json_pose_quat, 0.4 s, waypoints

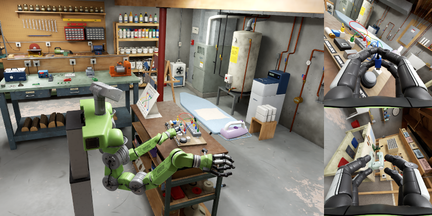R 579 -537 392, 90 -41 -11, 0 -24 97, 30, tips 18 -23 147, 18 23 147, -18 23 147, -18 -23 147. L 693 312 148, 87 49 -1, 43 -76 49, 0, tips 18 3 146, 18 -6 146, -18 -12 146, -18 14 146. Base. Camera -67 -1307 1091, 32 86 -39, 94 -33 4
{"right": {"position": [0.579, -0.537, 0.392], "rotation": [0.519, 0.667, 0.330, 0.421], "gripper": 0.030, "thumb": [0.018, -0.023, 0.147], "index": [0.018, 0.023, 0.147], "middle": [-0.018, 0.023, 0.147], "ring": [-0.018, -0.023, 0.147]}, "left": {"position": [0.693, 0.312, 0.148], "rotation": [0.000, 0.620, 0.347, 0.704], "gripper": 0.000, "thumb": [0.018, 0.003, 0.146], "index": [0.018, -0.006, 0.146], "middle": [-0.018, -0.012, 0.146], "ring": [-0.018, 0.014, 0.146]}, "base": [0.000, 0.000, 0.000]}

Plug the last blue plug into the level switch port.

{"left": {"position": [0.718, 0.307, 0.147], "rotation": [0.012, 0.648, 0.207, 0.733], "thumb": [0.018, -0.027, 0.124], "index": [0.018, 0.037, 0.113], "middle": [-0.018, 0.028, 0.117], "ring": [-0.018, -0.027, 0.118]}}
